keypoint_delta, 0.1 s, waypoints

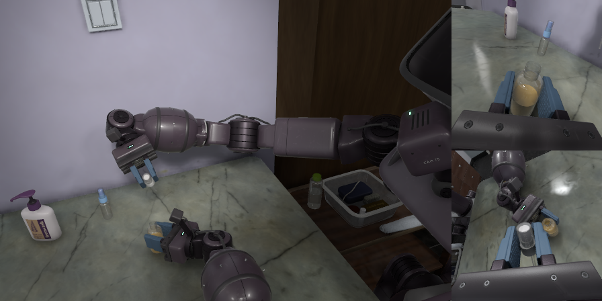R -219 484 688, 48 50 -72, -88 25 -41, 23. L -209 615 626, -92 8 38, 39 0 92, 36. Camera 664, -3 51 86, 100 5 0

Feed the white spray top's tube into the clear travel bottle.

R496526476510420476520407471 L500500500498500496502500504
